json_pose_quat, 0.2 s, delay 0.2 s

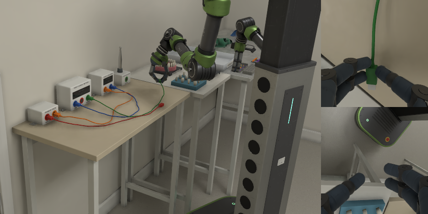R 335 -213 123, -15 29 -94, -69 65 31, 27, tips 0 -22 146, 12 22 147, -12 21 147. L 527 142 63, 4 -8 -100, 41 91 -6, 7, tips 0 10 144, 12 -13 146, -12 -17 147. Base. Camera -1089 1409 769, 72 -57 -39, -60 -79 5
{"right": {"position": [0.335, -0.213, 0.123], "rotation": [0.014, 0.381, -0.909, -0.167], "gripper": 0.027, "thumb": [0.000, -0.022, 0.146], "index": [0.012, 0.022, 0.147], "middle": [-0.012, 0.021, 0.147]}, "left": {"position": [0.527, 0.142, 0.063], "rotation": [0.026, 0.207, 0.977, -0.037], "gripper": 0.007, "thumb": [0.000, 0.010, 0.144], "index": [0.012, -0.013, 0.146], "middle": [-0.012, -0.017, 0.147]}, "base": [0.000, 0.000, 0.000]}

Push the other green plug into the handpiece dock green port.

{"right": {"thumb": [0.000, -0.023, 0.146], "index": [0.012, 0.022, 0.146], "middle": [-0.012, 0.022, 0.147]}, "left": {"position": [0.576, 0.179, 0.058], "rotation": [0.031, -0.057, 0.997, -0.049], "gripper": 0.000, "thumb": [0.000, -0.009, 0.135], "index": [0.012, 0.001, 0.140], "middle": [-0.012, 0.001, 0.140]}}
